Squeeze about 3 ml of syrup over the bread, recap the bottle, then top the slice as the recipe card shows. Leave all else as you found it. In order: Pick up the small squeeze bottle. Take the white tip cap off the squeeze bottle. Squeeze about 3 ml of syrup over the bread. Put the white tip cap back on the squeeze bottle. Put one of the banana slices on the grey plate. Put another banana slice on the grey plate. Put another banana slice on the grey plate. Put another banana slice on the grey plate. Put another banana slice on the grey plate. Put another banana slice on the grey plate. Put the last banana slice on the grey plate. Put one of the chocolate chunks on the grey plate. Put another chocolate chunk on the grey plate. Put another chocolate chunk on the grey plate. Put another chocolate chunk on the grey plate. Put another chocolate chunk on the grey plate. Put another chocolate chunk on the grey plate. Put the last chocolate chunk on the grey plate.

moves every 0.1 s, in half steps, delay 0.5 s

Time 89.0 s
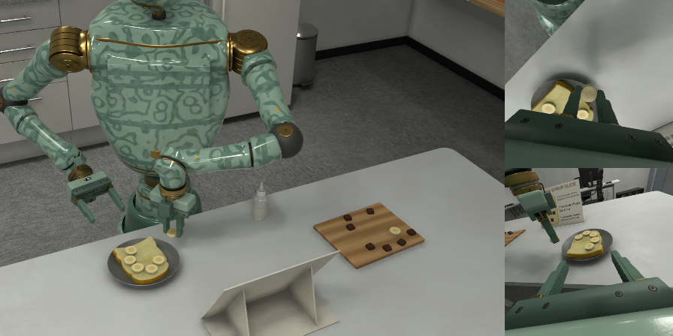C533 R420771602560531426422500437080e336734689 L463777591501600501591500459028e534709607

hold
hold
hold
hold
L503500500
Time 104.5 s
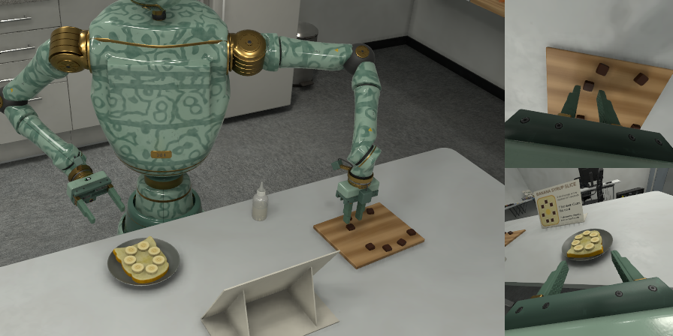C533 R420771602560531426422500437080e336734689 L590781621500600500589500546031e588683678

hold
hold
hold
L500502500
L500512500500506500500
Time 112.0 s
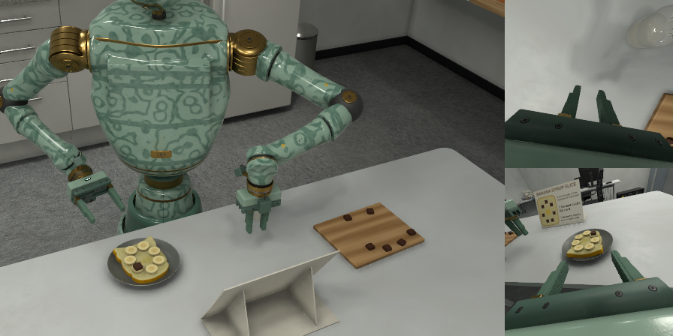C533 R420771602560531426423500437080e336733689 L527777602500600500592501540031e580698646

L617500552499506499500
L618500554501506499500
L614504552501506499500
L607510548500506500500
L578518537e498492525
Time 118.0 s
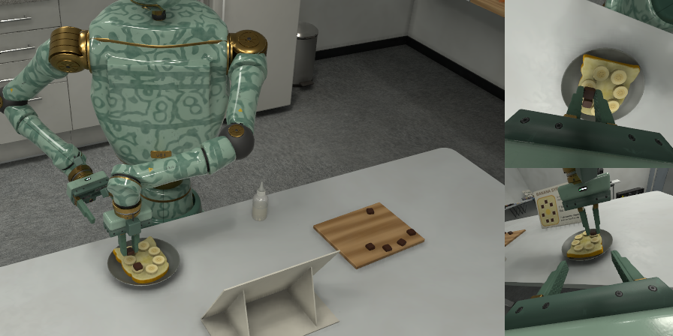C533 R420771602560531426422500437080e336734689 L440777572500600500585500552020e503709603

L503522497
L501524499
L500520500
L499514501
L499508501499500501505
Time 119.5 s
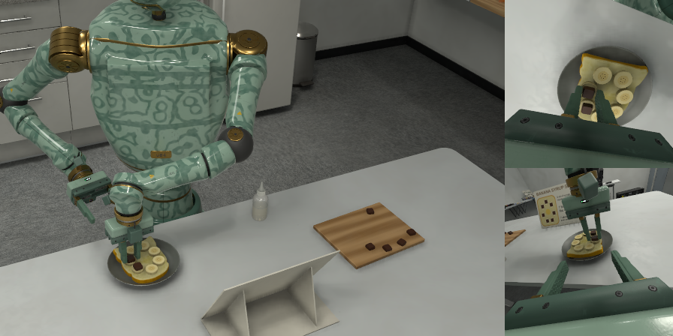C533 R420771602560531426422500437080e336734689 L441783571500600500585500552025e503712604

L622500521
L623502522
L622502521
L622500521501502499500
L623500522
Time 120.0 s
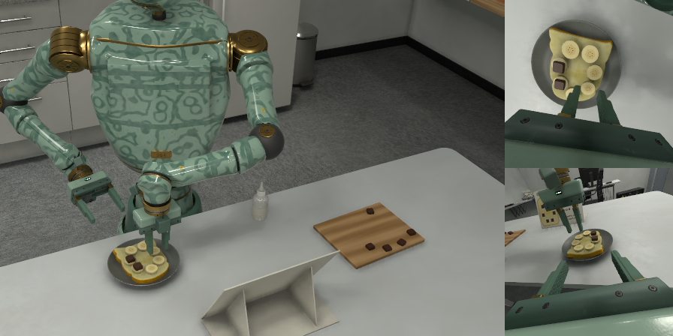C533 R420771602560531426423500437080e336734689 L461776575500600499586500552031e522709603

L621502522
L621502522
L622500521501502499500
L620500520
L619500521
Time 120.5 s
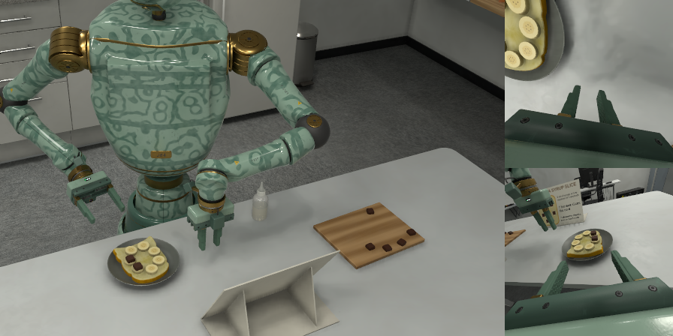C533 R420771602560531426423500437080e336734689 L494776581500600499586501551031e552706615

L619500521
L621500522499502499500
L621500522
L620500520
L620500520
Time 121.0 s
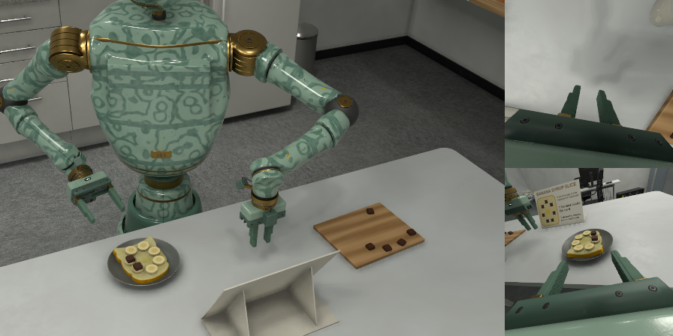C533 R420771602560531426423500437080e336734689 L527777587500600500587500550031e573702634

L620500520
L621500522500502500500
L619500521
L618504520
L609510520500502497500
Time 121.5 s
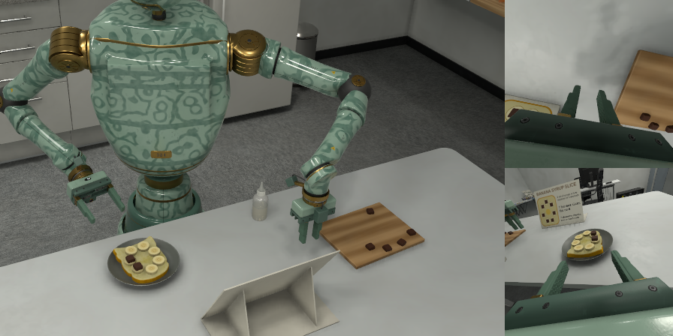C533 R420771602560531426423500437080e336734689 L560777593500600500587500549031e583695653

L577518513
L541522507
L514516503
hold
L500500500
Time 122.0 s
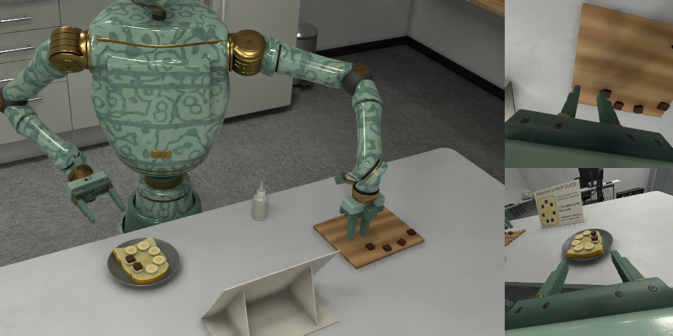C533 R420771602560531426422500437080e336734689 L592777598499600500588500548031e586691663

hold
L500500500
L501510501500496500500
L501522501500492500500
L501526501500494500500
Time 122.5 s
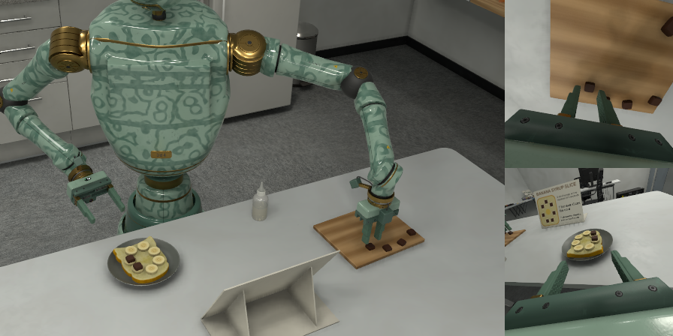C533 R420771602560531426422500437080e336734689 L600781600500600500588500547031e586693662

L500524500500496500500
L500516500
L500508500500500500488
hold
hold
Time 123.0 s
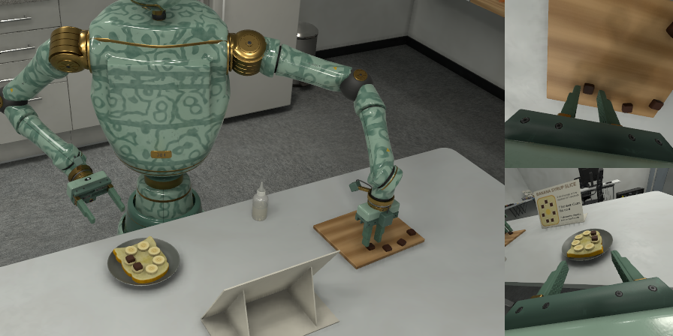C533 R420771602560531426422500437080e336734689 L601784600500600500586500550031e585694661

L500500500500500500497
L500496500
L500480500
L494460500497500500496
L467442493500498500509
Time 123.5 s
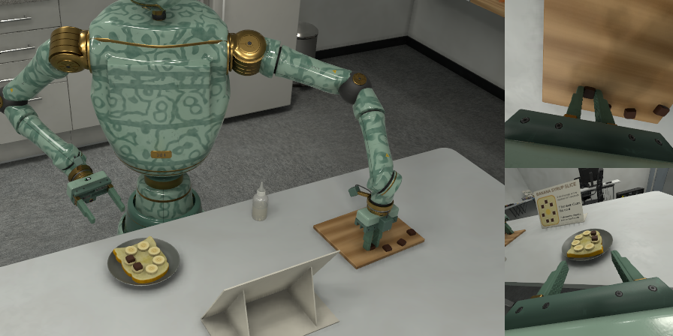C533 R420771602560531426422500437080e336734689 L601787600500600501586500551020e585696660

L433438485500496500500
L405458477500496500500
L385484472e495500476
L378498471501498501500
L377500472501496501500
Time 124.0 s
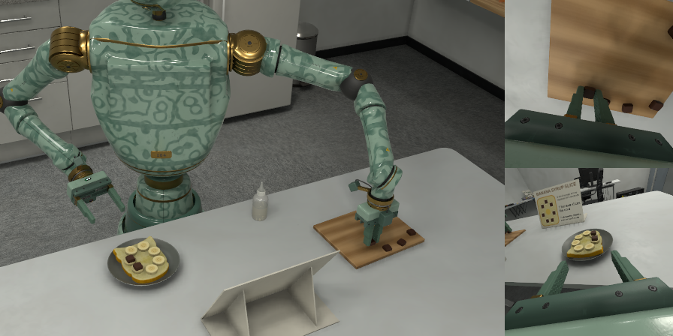C533 R420771602560531426422500437080e336734689 L598780599500600500586500552020e586692663

L377500472501496501500
L377498472
L378498471499496501500
L378500471
L377500472501496501500e459518424
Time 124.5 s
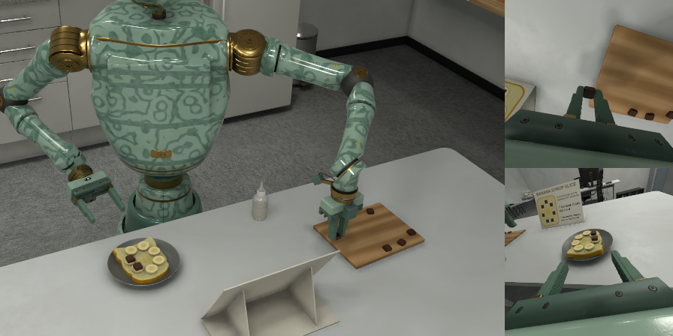C533 R420771602560531426422500437080e336733689 L572775593501600500584499554021e585692659

L377500472
L379498472500498500500
L378498473500496500500
L377498472
L378498471499498501500
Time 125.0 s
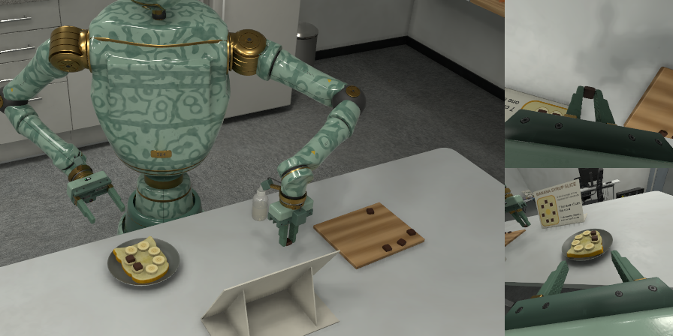C533 R420771602560531426422500437080e336733689 L538775584500600500582500557021e578699643

L379500472499496501500
L379498472
L378498471500498500500
L378498471500496500500
L379500472
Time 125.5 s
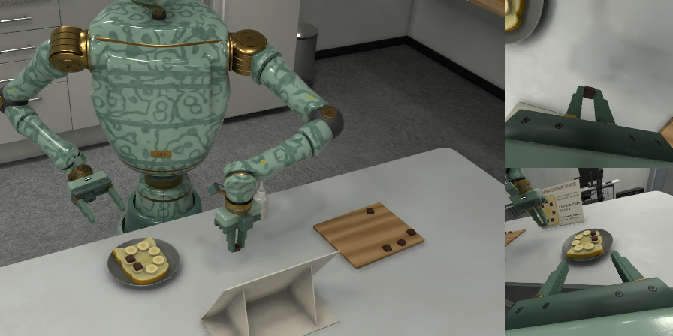C533 R420771602560531426422500437080e336733689 L505775576501600500581499559021e561703621

L388502475499498501500
L418506481
L449510487499498501500
L479508493
hold
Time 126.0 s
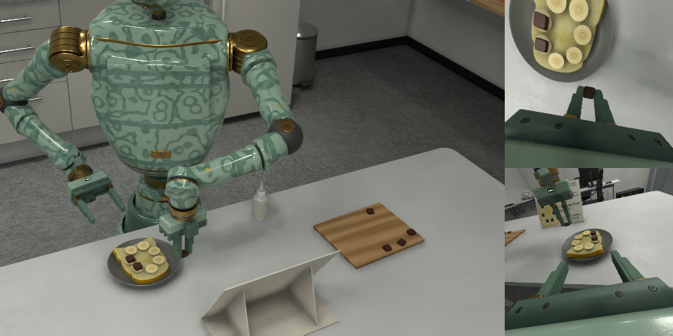C533 R420771602560531426422500437080e336733689 L471775568501600501579499562021e534706606

L500500500
hold
L501502501
L501512501
L503520500
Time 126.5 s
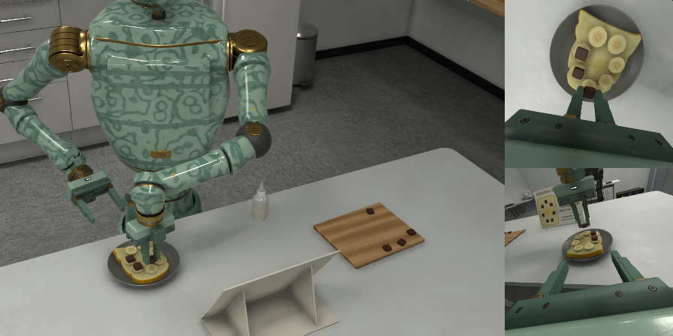C533 R420771602560531426422500437080e336733689 L455777564501600500578499563021e514707602

L501524501
L501522501
L500514500499500501500
L499508501499500501510
L500502500500500500505
